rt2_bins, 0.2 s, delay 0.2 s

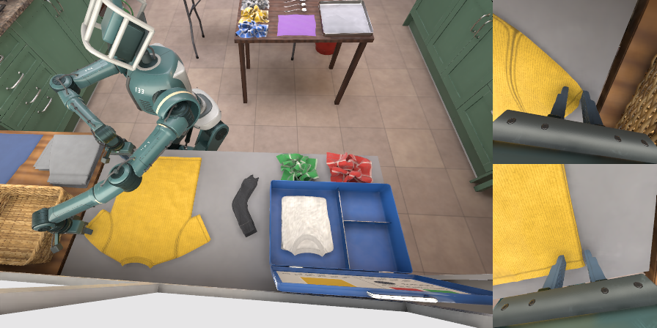R 332 72 794, 1 0 -100, 74 -67 0, 36. L 638 276 794, 2 -1 -100, 75 -66 2, 25. Base. Camera 177 865 1725, -25 -39 -89, -78 62 -5

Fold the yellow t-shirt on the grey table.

0 127 130 128 128 128 128 214 126 130 128 128 128 128 217 128 128 128
